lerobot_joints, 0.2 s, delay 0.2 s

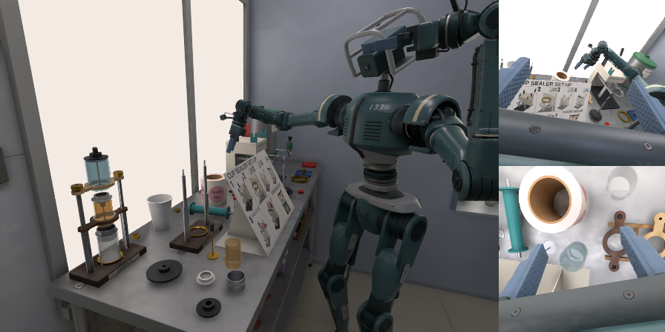R joints 40 75 -26 104 -108 92 50, 459 -459 251, 30 -8 -95, -49 -87 -9, 82. L joints 62 46 14 108 -62 89 7, 354 253 617, 32 -94 -9, -93 -33 19, 110. Torso joints 494. Base. Camera 911 748 508, -40 -88 -26, -91 41 0
{"right_j1.pos": 40.3, "right_j2.pos": 75.0, "right_j3.pos": -26.0, "right_j4.pos": 103.8, "right_j5.pos": -108.2, "right_j6.pos": 92.4, "right_j7.pos": 49.6, "right_grip.pos": 75, "left_j1.pos": 62.4, "left_j2.pos": 45.9, "left_j3.pos": 13.6, "left_j4.pos": 108.2, "left_j5.pos": -61.5, "left_j6.pos": 89.5, "left_j7.pos": 6.9, "left_grip.pos": 100, "t1.pos": 493.5, "forward.pos": 0.0, "left.pos": 0.0, "turn_left.pos": 0.0}

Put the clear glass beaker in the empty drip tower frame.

{"right_j1.pos": 43.7, "right_j2.pos": 67.4, "right_j3.pos": -29.9, "right_j4.pos": 84.9, "right_j5.pos": -112.4, "right_j6.pos": 96.1, "right_j7.pos": 51.5, "right_grip.pos": 75, "left_j1.pos": 62.4, "left_j2.pos": 45.9, "left_j3.pos": 13.6, "left_j4.pos": 108.2, "left_j5.pos": -61.5, "left_j6.pos": 89.5, "left_j7.pos": 6.9, "left_grip.pos": 100, "t1.pos": 493.5, "forward.pos": -0.2, "left.pos": 0.1, "turn_left.pos": 0.0}
